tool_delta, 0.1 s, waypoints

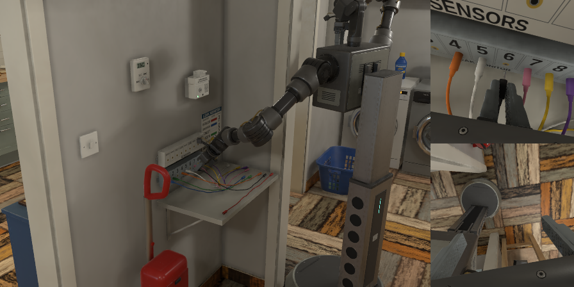R 660 300 2427, 0 100 0, 45 0 89, 110. L -83 859 2052, -55 77 33, 51 1 86, 11. Base. Camera 966, 0 34 94, 100 0 0

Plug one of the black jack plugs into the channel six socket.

R500500500500500500500 L501499501500500500489 B500500500
